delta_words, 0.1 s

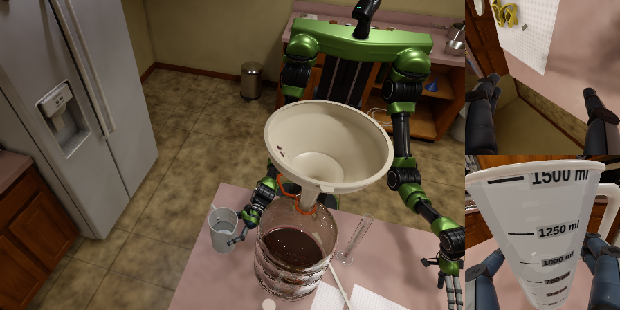R -27 1095 627, -90 14 -42, -42 0 91, 98, tips 0 -57 145, 12 58 147, -12 57 147. L 756 1106 382, 3 74 -67, 31 63 71, 126, tips 0 75 145, 12 -74 147, -12 -74 147. Camera 2114, 0 72 69, 100 0 0

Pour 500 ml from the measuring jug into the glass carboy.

R up 2 close 15t500527500i500477500m500478500 L right 0
